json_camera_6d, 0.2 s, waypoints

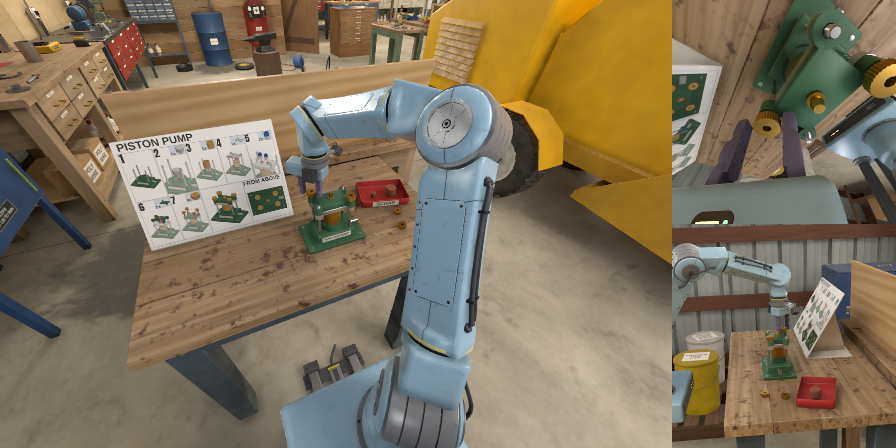R -51 -84 698, 1 72 69, 92 27 -28, 37. Base. Camera 573, 0 -73 -69
{"arm": {"position": [-0.051, -0.084, 0.698], "rotation": [0.389, -0.641, 0.661, 0.921, 0.267, -0.284], "gripper": 0.037}, "base": [0.000, 0.000, 0.000]}

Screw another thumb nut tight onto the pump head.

{"arm": {"position": [-0.050, -0.089, 0.703], "rotation": [0.005, -0.695, 0.719, 1.000, 0.003, -0.005], "gripper": 0.037}, "base": [0.000, 0.000, 0.000]}
